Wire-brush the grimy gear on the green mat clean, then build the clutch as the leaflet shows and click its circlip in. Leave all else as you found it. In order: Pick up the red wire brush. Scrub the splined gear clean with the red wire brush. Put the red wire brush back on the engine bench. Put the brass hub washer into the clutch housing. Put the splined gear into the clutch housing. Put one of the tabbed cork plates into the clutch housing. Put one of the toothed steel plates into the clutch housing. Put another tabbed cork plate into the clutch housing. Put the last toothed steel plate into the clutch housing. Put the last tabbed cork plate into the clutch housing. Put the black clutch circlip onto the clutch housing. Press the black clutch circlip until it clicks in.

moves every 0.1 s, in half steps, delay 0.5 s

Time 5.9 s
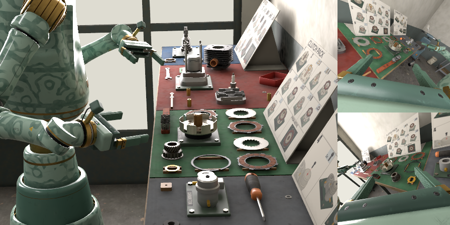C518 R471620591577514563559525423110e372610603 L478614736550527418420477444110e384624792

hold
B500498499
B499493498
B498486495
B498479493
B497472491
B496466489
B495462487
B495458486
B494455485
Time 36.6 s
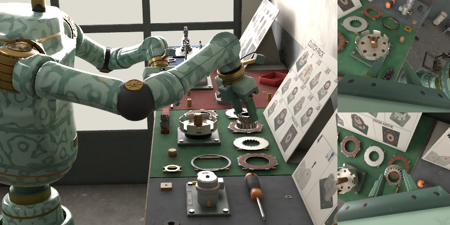C518 R546623606532592522556500417047e474590549 L494633663520569431407492464056e443620753

L502502395515468508500e597412391
L503504397515468508500e580406383
L503504397515466508500e560408369
L501504397515466508500e539414362
L500510405515468508500e517422363
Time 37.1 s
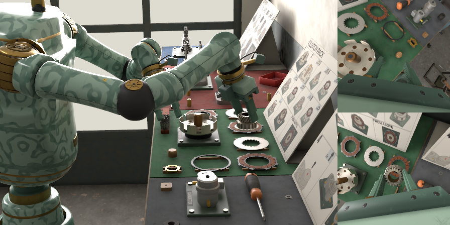C518 R546623606532592522556500417047e474590549 L495633635533579449423491436056e468617725

L500522419513470508500e500436381
L500552449511472508500e491462412
L499576480509478505500e488488444
L501558496504488503500e494500475
hold
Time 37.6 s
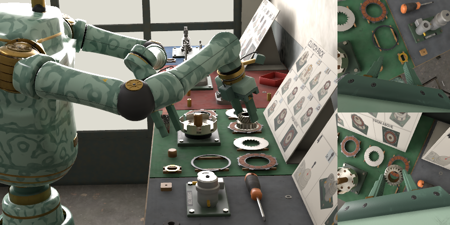C518 R546623606532592522556500417047e474590549 L496635607539588472447496415056e482593691

L498502502
hold
L498502502
L496512499
L494522497e497504493
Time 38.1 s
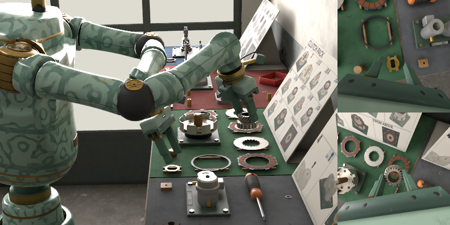C518 R546623606532592522556500417047e474590549 L497648598539591486464501407056e480589677

L496528497e497500491
L498528500e499498494
L498518500500500502500e499498496
hold
L498498502500500500500
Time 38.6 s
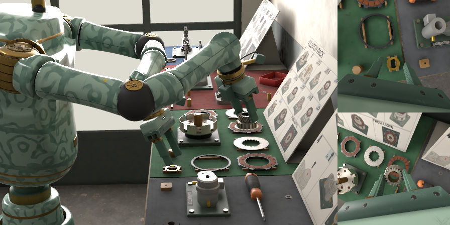C518 R546623606532592522556500417047e474590549 L496650598539591485464500407056e480590677

L498500502
L500500500500500500472
hold
hold
hold
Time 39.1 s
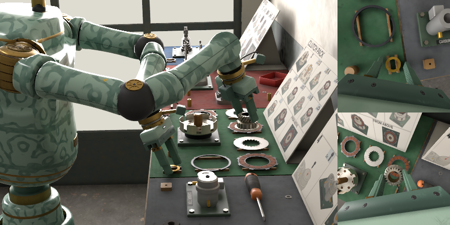C518 R546623606532592522556500417047e474590549 L496654597538591486464500407056e480589676

hold
hold
L502468510
L507438523
L516440553500502500500
L527456579
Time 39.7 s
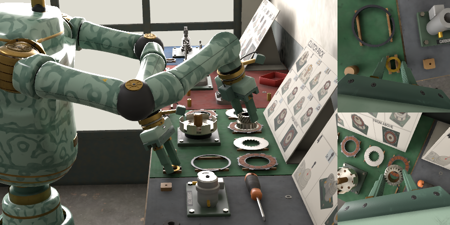C518 R546623606532592522556500417047e474590549 L496654597538591486464500407040e480589676

L534464596502504500500
L536466598502504500500
L534466598502504502500
L533466600
L535466600500502500500
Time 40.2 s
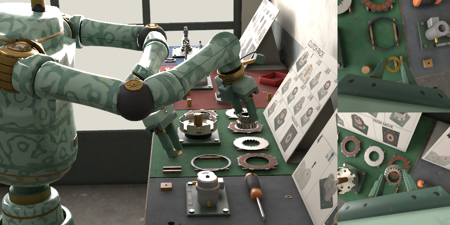C518 R546623606532592522556500417047e474590549 L500643608538591485463500407040e483582687

L535468600500504500500
L535476602
L534488598502504500500
L528506581
L520520558
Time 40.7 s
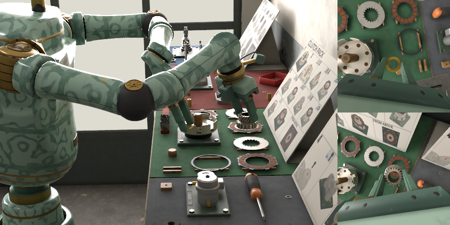C518 R546623606532592522556500417047e474590549 L509634634537591484460500408040e483575714

L510518530500500500500
hold
hold
hold
L496502497
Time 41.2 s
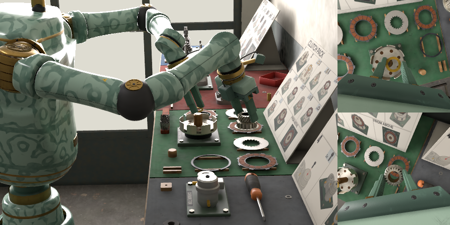C518 R546623606532592522556500417047e474590549 L517634657537592483457501410040e476575735

L495504495
L495506495
L498504498
L500508500
L498512502
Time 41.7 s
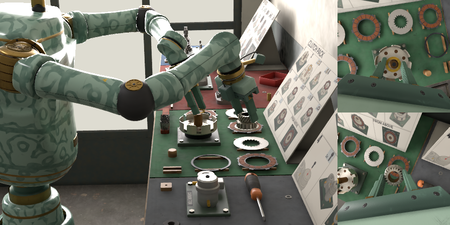C518 R546623606532592522556500417047e474590549 L518635657537591483457501410040e475576735

L498520500
L498528500
L498530500
L498526500
hold
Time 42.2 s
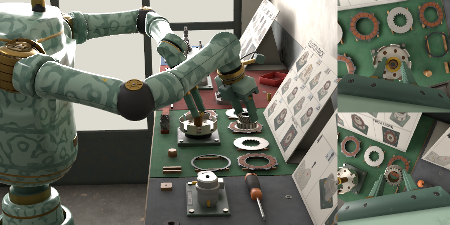C518 R546623606532592522556500417047e474590549 L517637657537591483457501410040e476577735

L498504500
hold
hold
L498498500500500500510
hold
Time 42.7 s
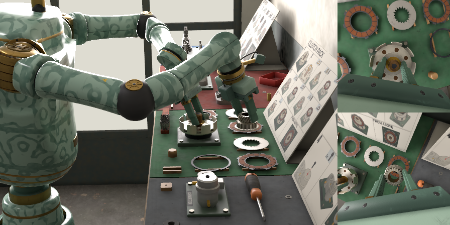C518 R546623606532592522556500417047e474590549 L517644657537592483457501410040e476581734

hold
hold
L498494500
L498476500
L500458500
L500466500
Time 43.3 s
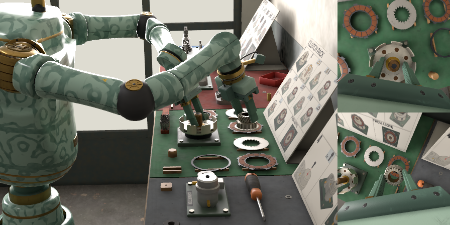C518 R546623606532592522556500417047e474590549 L517644657537592483457501410050e476581734

hold
L498498500
hold
R495496505 L498492502500500500540
R476498537500496500500 L499464506500502500540
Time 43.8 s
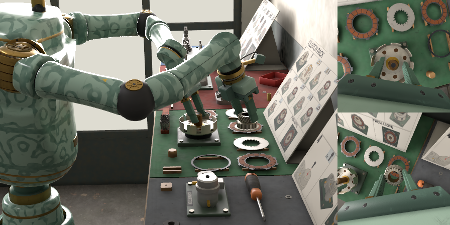C518 R546623606532592522556500417047e474590549 L517639657537591483457501410050e476578735

R457500572500492500500 L500440514500506500540
R448500591500490500500 L501456535500516500531
R446498591500490502500 L504490553500528500500
R448500589500490502500 L507510564500534502500
R448500589500490502500 L506514568500534502500
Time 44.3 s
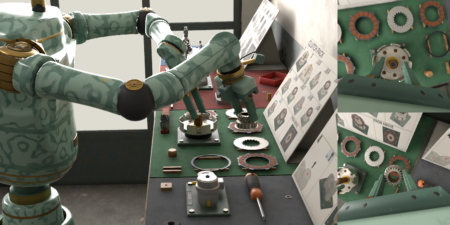C518 R545623609532592522557500418047e475590550 L518635657537592483456501410079e475577735

R446500591500490502500e513490548 L504514567500534500500
R446500589500490500500 L502516569500534500500
R448500589500490500500 L504516569500532500500
R451502586500492502500 L506516570500532502500
R459512569500494502500e505498547 L506514570502534502500
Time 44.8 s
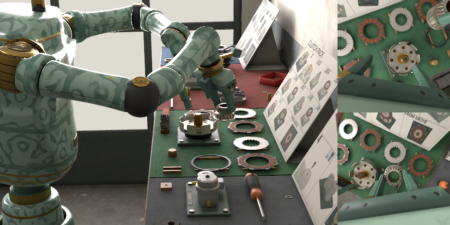C518 R531624633528593524564501423047e478591560 L519632671531592475436501423110e467575748

R471524546500494500500e502500529 L504514567502534500500
R485518522e500500512 L504514567500534500500
L502520565500534500500
L500538551502532500500
L499554532502528500500
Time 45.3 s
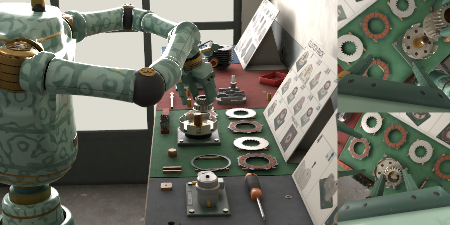C518 R518626655526593525569501428047e480589575 L520636690521592467415500447110e457578758

L500540514502518500500
L499514504
L498498500
hold
R498498500
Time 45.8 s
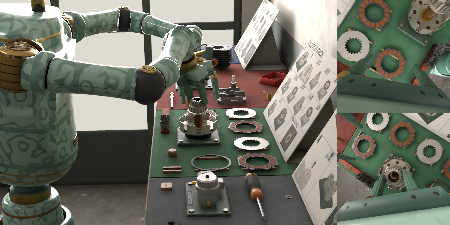C518 R516628658525593526571501429047e480589576 L521645704510592463403500474110e454581761

hold
R498502500 L500506500
R498510500 L502516500
R498518500500502500500 L504528499498500502500
R498518500 L502534498
R498520500 L500526500500500500500
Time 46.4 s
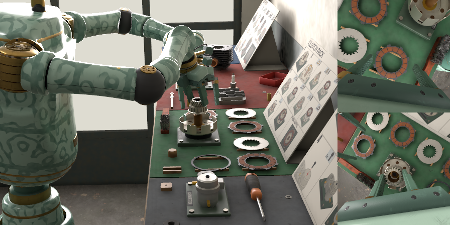C518 R516629658525593526571501429047e480589576 L521647705509593463403500477110e454581761

R498526500 L498512502
R498530500
R498528498 L498498500
R498520498
R498510500
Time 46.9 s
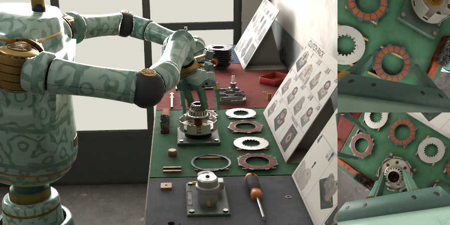C518 R516633658525593526570501429047e480592576 L522653705508592462403499477110e456584759

R498502500
hold
hold
R498498500
hold
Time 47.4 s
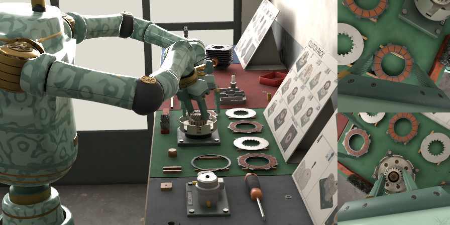C518 R516640658525593526570501429047e479596576 L522654705508592462403499477110e456585759

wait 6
R498498500500500500517 L498498500500500500482
hold
hold
hold
hold
hold
R502464498500500500540 L499466494500498500500
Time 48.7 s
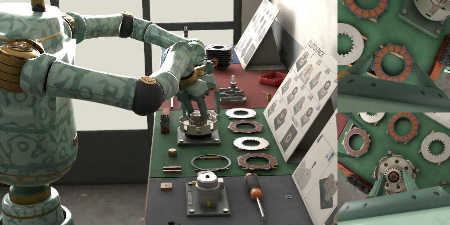C518 R516640658525593526570501429064e479596576 L522654705508592462403499477106e456585759

R511436494500502498540 L498436484500492500500
R535450483503512494538 L497432465500480498500
R559488472505524493500 L494446446500470500500
R576512463505530491500e500498488 L495452437500464500500
R583522460504532488500e501492490 L496454435500464500500
R583522460506534489500e501494496 L493454436498464500500
R583524460506534489500e500496502 L493458436498464500500
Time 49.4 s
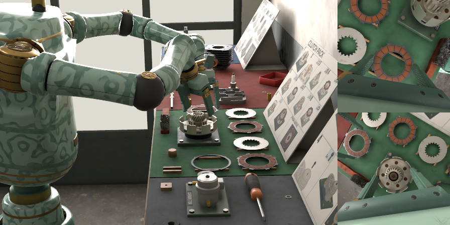C518 R518632657527593526569500428110e480591575 L522645703510592463404499472105e455581760

R585524458506532487500e501498508 L492468434500464500500
R581526462506532487500e500508516 L492482432500464500500
R561542469504528488500e497514518 L492490430500462500500
R539558480503522490500e497516518 L492494430500462500500
R518542491503514494500 L492496432500464500500
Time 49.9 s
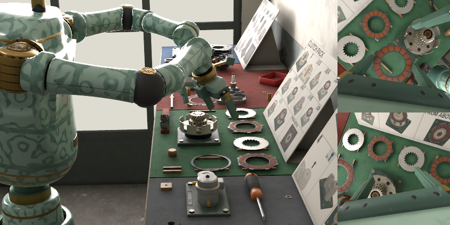C518 R539636648541589520545500411110e480590574 L521633686522592468418500442105e460576756

R505514497 L492500434500464498500
L492512446500470498500
L494522461498480500500
L497516479498490500500
L497506493
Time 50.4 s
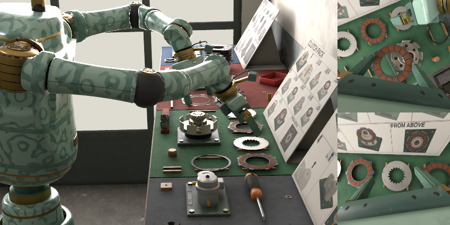C518 R555647640552584512522500402110e480592579 L519629668531592477443500418105e470574743

hold
hold
R498512500 L498514502
R498526500 L498528502502498500500
R498536502 L498530500
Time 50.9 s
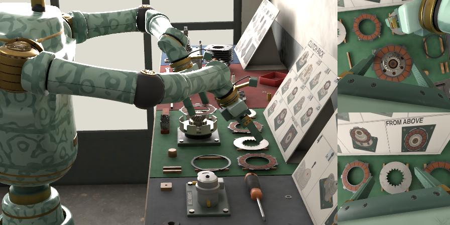C518 R556647640553584512521500402110e480593579 L518633657536592484460499408105e476576735

R500534502 L498524500500500500500
R500520500 L498514500
R498506500
hold
hold
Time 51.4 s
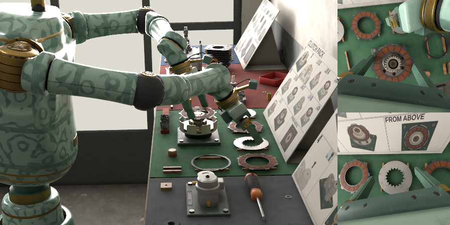C518 R555651640553584512521500402110e479595580 L517637657536592485461500408105e476578734

R500498500500500500480 L500498500500500500510
hold
R498498500
hold
hold
